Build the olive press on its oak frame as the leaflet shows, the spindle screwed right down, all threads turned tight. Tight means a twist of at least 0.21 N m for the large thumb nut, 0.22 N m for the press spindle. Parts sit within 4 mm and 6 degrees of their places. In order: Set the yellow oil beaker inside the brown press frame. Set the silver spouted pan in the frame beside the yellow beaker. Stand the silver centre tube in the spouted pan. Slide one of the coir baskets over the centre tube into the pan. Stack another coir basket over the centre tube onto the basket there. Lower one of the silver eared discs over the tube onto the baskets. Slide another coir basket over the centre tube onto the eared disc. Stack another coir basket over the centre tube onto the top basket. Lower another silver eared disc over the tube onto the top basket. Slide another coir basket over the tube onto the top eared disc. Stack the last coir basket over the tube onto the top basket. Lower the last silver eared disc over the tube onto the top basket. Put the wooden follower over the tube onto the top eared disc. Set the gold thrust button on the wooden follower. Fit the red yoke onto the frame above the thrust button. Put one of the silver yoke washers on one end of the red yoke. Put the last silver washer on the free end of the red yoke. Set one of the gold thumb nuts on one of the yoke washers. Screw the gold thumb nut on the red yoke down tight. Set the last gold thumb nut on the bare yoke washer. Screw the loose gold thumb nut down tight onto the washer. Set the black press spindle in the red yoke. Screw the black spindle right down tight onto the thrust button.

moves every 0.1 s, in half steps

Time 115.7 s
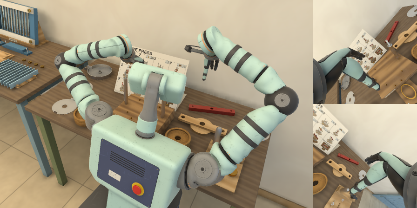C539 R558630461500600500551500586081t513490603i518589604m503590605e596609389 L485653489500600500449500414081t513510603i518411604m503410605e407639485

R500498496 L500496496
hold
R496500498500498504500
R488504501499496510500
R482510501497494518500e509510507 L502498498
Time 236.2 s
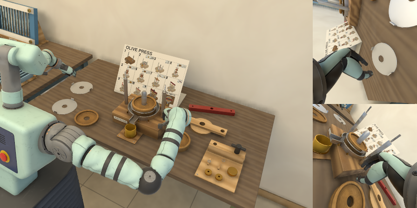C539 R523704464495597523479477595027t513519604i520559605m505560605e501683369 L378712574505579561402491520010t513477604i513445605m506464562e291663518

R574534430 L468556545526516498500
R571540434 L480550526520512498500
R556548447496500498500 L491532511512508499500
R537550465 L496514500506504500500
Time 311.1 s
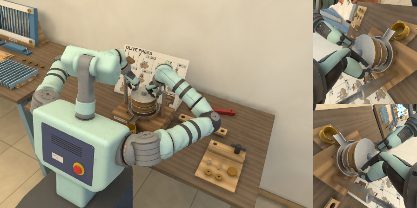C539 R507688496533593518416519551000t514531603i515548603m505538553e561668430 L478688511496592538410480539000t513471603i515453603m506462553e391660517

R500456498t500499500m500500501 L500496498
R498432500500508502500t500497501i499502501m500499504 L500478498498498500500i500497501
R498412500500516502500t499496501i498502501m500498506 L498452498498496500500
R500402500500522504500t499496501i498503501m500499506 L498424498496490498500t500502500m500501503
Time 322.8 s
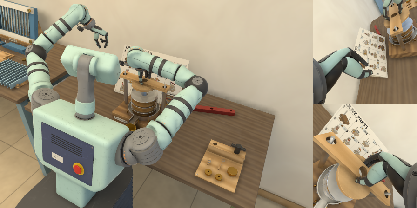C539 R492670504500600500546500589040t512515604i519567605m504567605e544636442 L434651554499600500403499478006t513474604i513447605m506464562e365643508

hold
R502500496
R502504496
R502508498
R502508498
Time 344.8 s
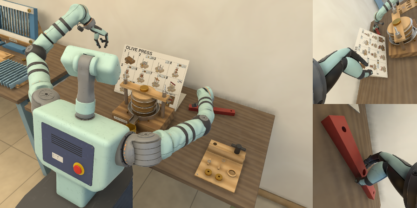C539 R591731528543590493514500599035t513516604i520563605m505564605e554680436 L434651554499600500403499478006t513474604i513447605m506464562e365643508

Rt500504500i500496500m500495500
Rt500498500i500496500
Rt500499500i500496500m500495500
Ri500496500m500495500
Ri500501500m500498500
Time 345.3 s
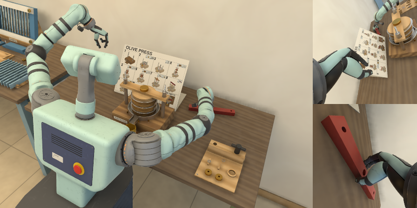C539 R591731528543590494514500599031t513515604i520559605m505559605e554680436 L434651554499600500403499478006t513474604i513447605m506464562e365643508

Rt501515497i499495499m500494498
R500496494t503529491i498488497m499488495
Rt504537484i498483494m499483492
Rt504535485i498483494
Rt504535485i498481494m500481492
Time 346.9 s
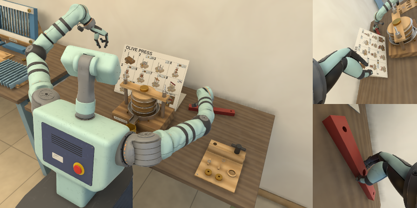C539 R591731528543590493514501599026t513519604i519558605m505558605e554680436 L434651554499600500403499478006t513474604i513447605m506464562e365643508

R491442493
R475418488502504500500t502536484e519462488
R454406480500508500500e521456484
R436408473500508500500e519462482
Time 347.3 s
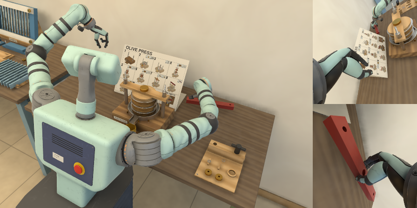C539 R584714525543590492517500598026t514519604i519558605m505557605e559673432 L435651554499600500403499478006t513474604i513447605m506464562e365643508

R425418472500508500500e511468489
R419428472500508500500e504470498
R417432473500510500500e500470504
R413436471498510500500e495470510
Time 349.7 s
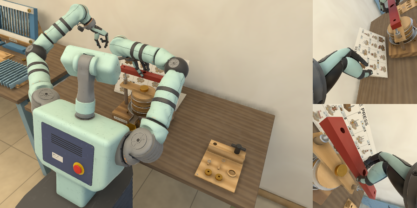C539 R492659504539590480546500589026t511519604i519557605m505558605e523619446 L435651554499600500403499478006t513474604i513447605m506464562e365643508

hold
hold
hold
hold
hold
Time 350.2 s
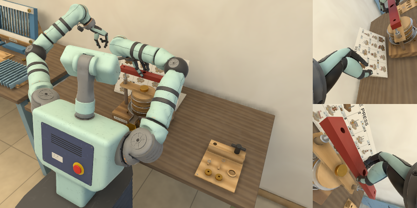C539 R492659504539590480546500589026t511519604i519557605m505558605e524619446 L434651554499600500403499478006t513474604i513447605m506464562e365643508

R502494496
hold
R502494496
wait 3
R500496500502502502500e503514508
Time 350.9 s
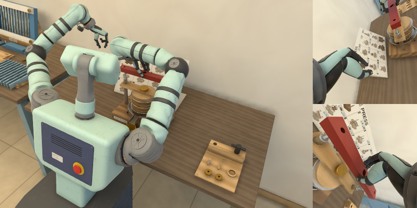C539 R492659504539590480546500589026t511519604i519557605m505558605e524619445 L434651554499600500403499478006t513474604i513447605m506464562e365643508

R502498502504504504500
R502498500504504502500
hold
R500494496
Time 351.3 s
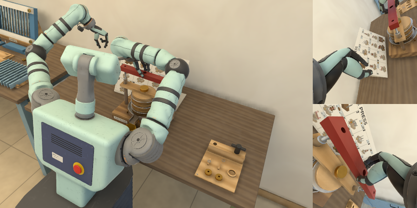C539 R493660505538591481548499588026t511519604i519557605m505558605e524620446 L434651554499600500403499478006t513474604i513447605m506464562e365643508

hold
hold
Rt504536485
hold
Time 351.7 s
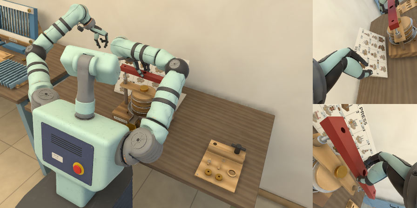C539 R492660505538591481548499588026t512519604i519557605m505558605e524620446 L434651554499600500403499478006t513474604i513447605m506464562e365643508

R500498496502500500500
R500502496
R500504496
R500504496
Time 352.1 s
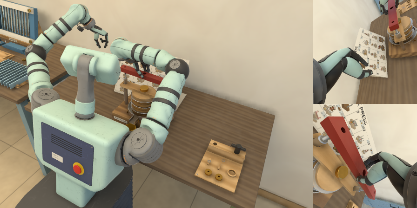C539 R492662505538591482548498588026t512519604i519557605m505558605e525621446 L434651554499600500403499478006t513474604i513447605m506464562e365643508

R500504496
R500502496
R500500496
R500498496
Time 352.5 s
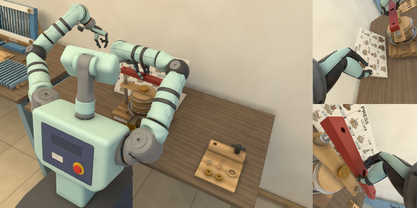C539 R492664505538591482548498588026t512519604i519557605m505558605e525621447 L434651554499600500403499478006t513474604i513447605m506464562e365643508

hold
hold
hold
R500496496
R500500496
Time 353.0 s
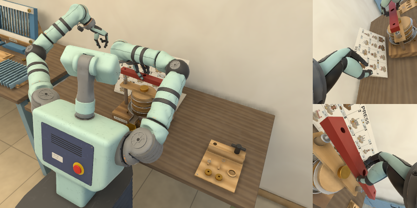C539 R492664505538591482548498588026t512519604i519557605m505558605e525622447 L434651554499600500403499478006t513474604i513447605m506464562e365643508

R502504498
R502504498498500498500
R500504496
R500504496500500500500
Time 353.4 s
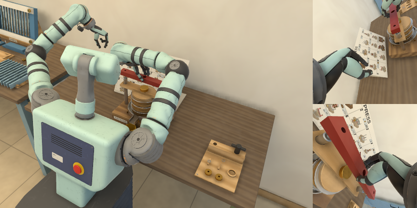C539 R492667505538590481548499588026t512519604i519557605m505558605e525623448 L434651554499600500403499478006t513474604i513447605m506464562e365643508

R500506496
R502506496
R502504496
R500504496
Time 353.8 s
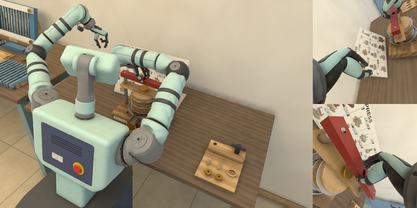C539 R493669505538590481548499588026t512519604i519557605m505558605e525624448 L434651554499600500403499478006t513474604i513447605m506464562e365643508

R500504496
R500504496
R500504496
R500502496
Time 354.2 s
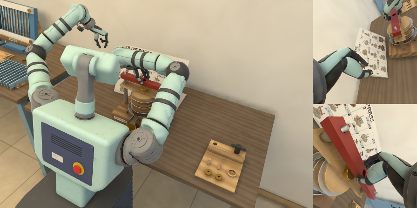C539 R492671505538590481548498588026t512519604i519557605m505558605e525625448 L434651554499600500403499478006t513474604i513447605m506464562e365643508

R500500496
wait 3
R500494496
hold
Rt505536484
hold
hold
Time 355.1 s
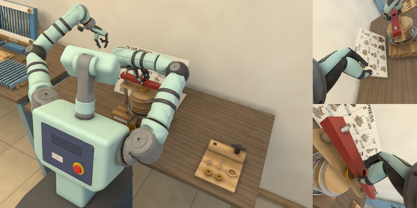C539 R492671505538590481548499588026t512519604i519557605m505558605e525625449 L434651554499600500403499478006t513474604i513447605m506464562e365643508

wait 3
R500496496t504531488i499484495m500484494
Rt501514497i500493498m500493498
Rt500499500i500501500m499500500
Rm499501500
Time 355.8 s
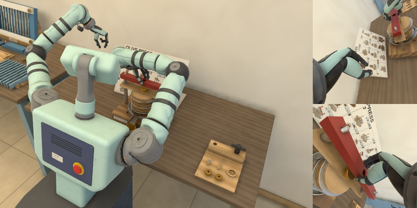C539 R492671505538590481548499588028t512518605i520558605m505559606e525625449 L434651554499600500403499478006t513474604i513447605m506464562e365643508

R502498496t500499500i499502500m500501500
Rt500499500i499502500m500502500
Rt500496500i500504500m500504500
Rt501490499i500510500m500510499
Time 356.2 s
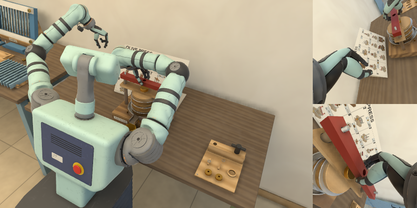C539 R492671505538590481548499588035t512515604i519562605m505563606e525625449 L434651554499600500403499478006t513474604i513447605m506464562e365643508

Rt501493500i501507500m500508499
Rm501505500
R500494498t500500501
R500480496t500501500
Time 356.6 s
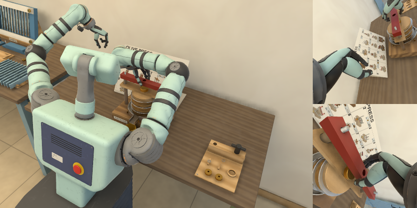C539 R492671505538590481548499588047t513509605i520568605m506569605e525625449 L434651554499600500403499478006t513474604i513447605m506464562e365643508

R502462496m500499500
R513442487500494502500
R526428476500486506500
R543434460501480508500e567498460
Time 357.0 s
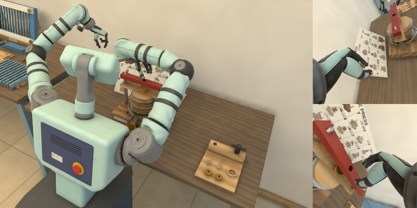C539 R496658502537592484541500591046t513510604i520568605m505569605e529620444 L434651554500600500403500478006t513474604i513447605m506464562e365643508

R560448445499476508500
R567460440499476508500
R567466440497476510500
R552490452497480508500
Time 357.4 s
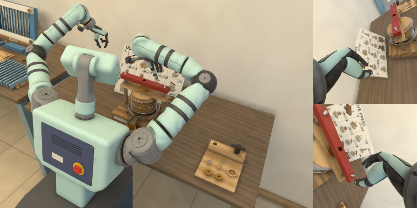C539 R510651490533594490524502597046t513510604i520568605m505568605e548622430 L434651554500600500403499478006t513474604i513447605m506464562e365643508

R533518467498486504500
R517524483498492502500e528538494
R505514494e512524503
R502504498
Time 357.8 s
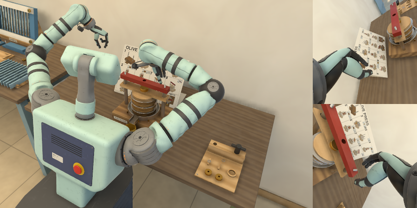C539 R513655487532594491518504598046t513510604i520568605m505568605e555628426 L434651554499600500403499478006t513474604i513447605m506464562e365643508

R500500496
hold
hold
hold
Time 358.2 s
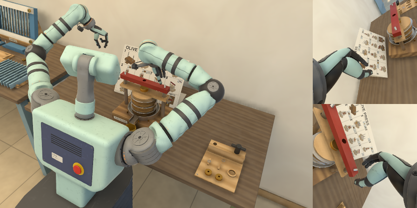C539 R513655487532594491518504598046t513510604i520568605m505568605e555628426 L434651554500600500403499478006t513474604i513447605m506464562e365643508

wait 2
Ri500501500
Rt500496501i499505501m499493497
Rt500489501i497512501m499481487
Rt500483499i495516499m499472472
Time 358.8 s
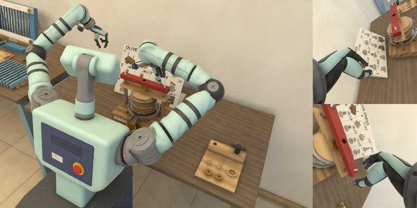C539 R513655487532594490518504598049t513506605i519574606m505560601e555628426 L434651554499600500403499478006t513474604i513447605m506464562e365643508

Rt500484498i495515498m500477463
Ri496509498m501488474
Rm501496488
Rm501499494
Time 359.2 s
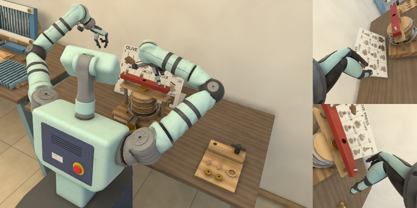C539 R513655487532594490518504598061t512490603i513589604m505537566e555628426 L434651554499600500403499478006t513474604i513447605m506464562e365643508

hold
R506492496500496502500t500508501i499496501m500500497
R519482488500490504500t500511497i499491499
R538486479502482506500t500514491i500488493
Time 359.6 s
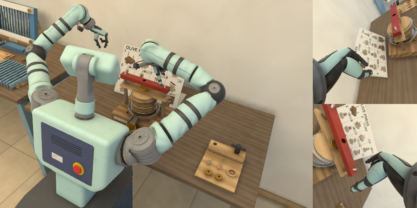C539 R514654486531595492515504599051t513496604i512583606m505537562e557629424 L434651554500600500403500478006t513474604i513447605m506464562e365643508

R561512465503474510500t500512487i500489489
R577536458501470510500t500511489i500490487
R581550455501472510500t501511494i501490493e557592417
R575556456499472510500t501511498i501490497e545586412
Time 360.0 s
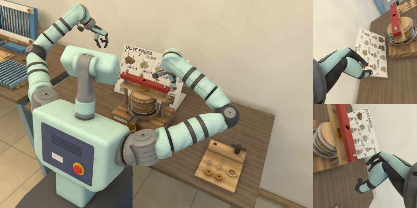C539 R529661478525597499494502600028t513512591i513568592m505537562e570645408 L435651554499600500403499478006t513474604i513447605m506464562e365643508

R571558458499472510500t501505499i501493499
R569560456499474508500t500502499i500495499
R566562454499474508500i501495500
R564564453497472510500
